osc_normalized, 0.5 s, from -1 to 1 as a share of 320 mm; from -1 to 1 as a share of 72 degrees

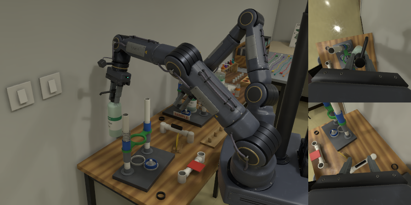R 438 -246 182, 42 49 -76, 76 -65 0, 48. L 622 83 327, 12 21 -97, 87 -50 0, 29. Base. Camera 106 974 791, 32 -84 -43, -93 -36 1

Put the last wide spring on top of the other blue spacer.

[-0.259, -0.337, -0.092, -0.013, 0.012, -0.248, 0.13, -0.145, -0.028, 0.016, 0.001, 0.001, 0.537, 0.69, 0.000, 0.000, 0.000]
